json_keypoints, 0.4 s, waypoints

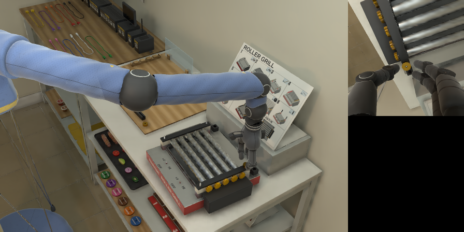R 766 -844 1032, 2 3 -100, 55 83 4, 32, tips 0 -27 177, 15 27 178, -15 27 178. Base. Camera -151 -1535 2160, 48 61 -63, 78 -62 0
{"arm": {"points": [763.5, -846.9, 1152.4, 751.8, -865.3, 1031.5, 780.7, -821.9, 1033.4], "thumb": [0.0, -27.5, 176.6], "index": [15.2, 27.5, 177.9], "middle": [-15.2, 26.8, 178.0]}, "base": [0.0, 0.0, 0.000]}

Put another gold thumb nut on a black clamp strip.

{"arm": {"points": [762.5, -767.5, 1190.0, 752.5, -786.7, 1069.1, 778.1, -741.4, 1071.0], "thumb": [0.0, -27.2, 176.4], "index": [15.2, 27.4, 178.3], "middle": [-15.2, 26.5, 177.7]}, "base": [-0.1, 0.1, 0.000]}
